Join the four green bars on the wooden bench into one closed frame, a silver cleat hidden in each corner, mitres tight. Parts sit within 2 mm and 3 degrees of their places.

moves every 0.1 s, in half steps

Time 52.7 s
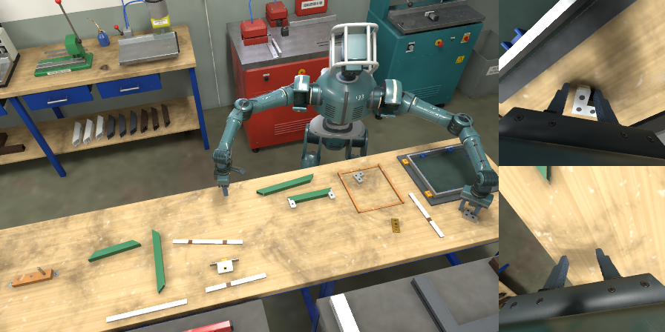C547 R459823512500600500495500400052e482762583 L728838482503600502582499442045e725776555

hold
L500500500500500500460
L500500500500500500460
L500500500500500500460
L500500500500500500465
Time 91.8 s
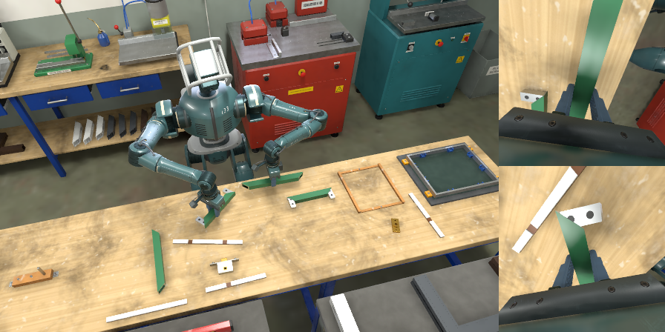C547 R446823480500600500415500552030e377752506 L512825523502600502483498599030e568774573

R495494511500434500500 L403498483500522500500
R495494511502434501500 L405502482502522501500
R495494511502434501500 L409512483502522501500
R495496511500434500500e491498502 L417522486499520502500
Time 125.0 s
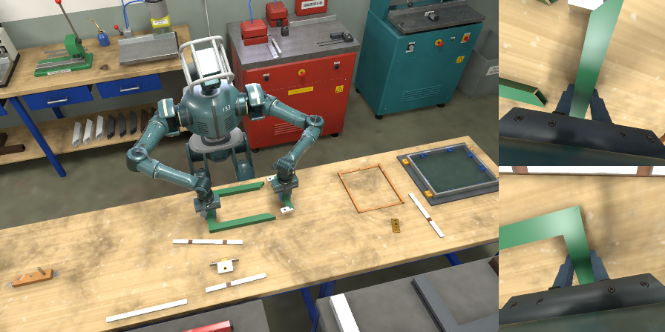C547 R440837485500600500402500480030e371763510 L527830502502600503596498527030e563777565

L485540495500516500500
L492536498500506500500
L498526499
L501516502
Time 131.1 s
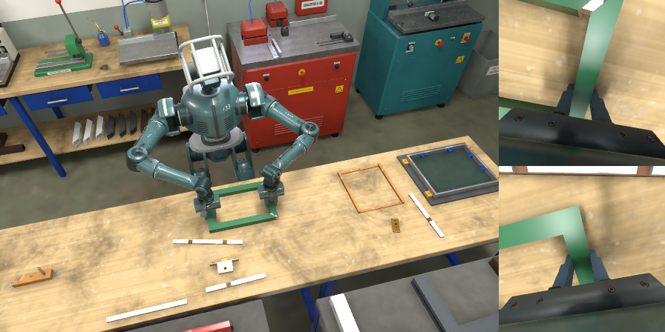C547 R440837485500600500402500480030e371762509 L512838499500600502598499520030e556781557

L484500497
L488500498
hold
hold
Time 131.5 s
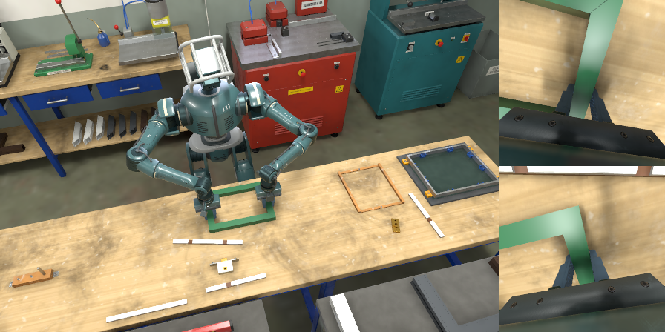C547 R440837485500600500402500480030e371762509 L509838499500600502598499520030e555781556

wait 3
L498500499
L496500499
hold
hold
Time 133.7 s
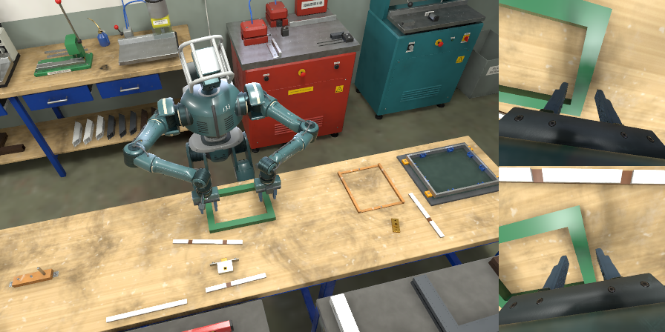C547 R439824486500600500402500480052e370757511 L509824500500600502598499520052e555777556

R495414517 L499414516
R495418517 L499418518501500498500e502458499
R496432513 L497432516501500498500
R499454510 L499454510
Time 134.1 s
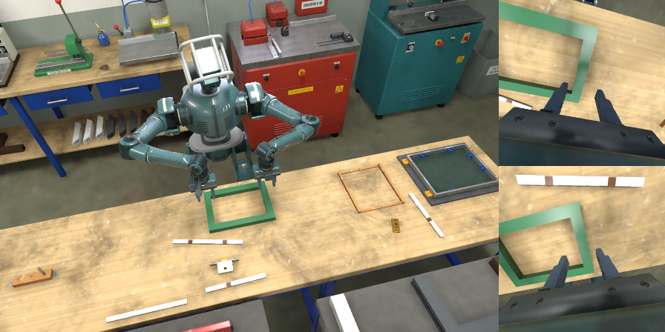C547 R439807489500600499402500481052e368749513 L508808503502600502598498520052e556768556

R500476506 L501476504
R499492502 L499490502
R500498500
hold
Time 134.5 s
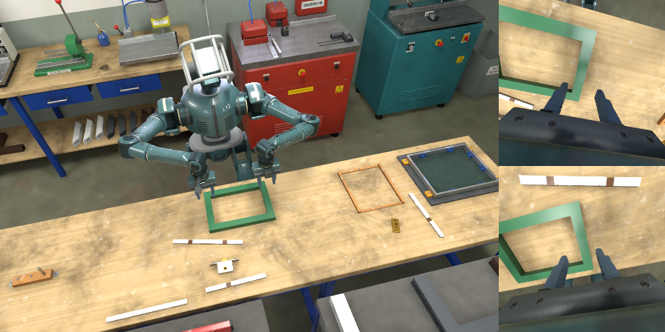C547 R439805490500600500402500481052e367748513 L508806504502600502598498520052e556767556

hold
hold
hold
hold
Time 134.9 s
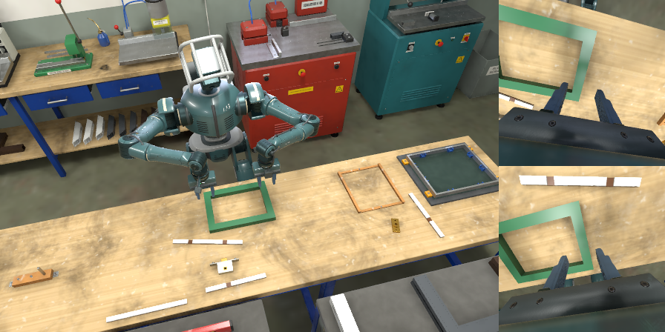C547 R439805490500600500402500481052e367748513 L508806504502600502598498520052e556767556

hold
hold
hold
hold
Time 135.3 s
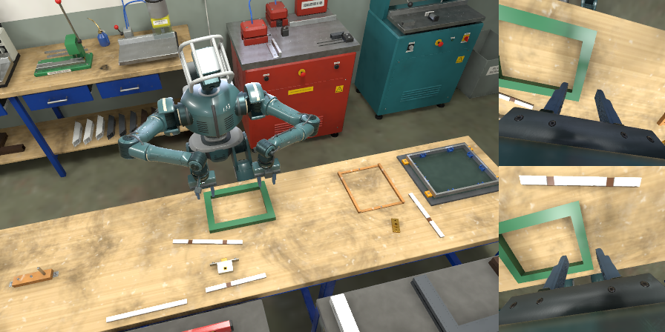C547 R439805490500600500402500481052e367748513 L508806504502600502598498520052e556767556

done
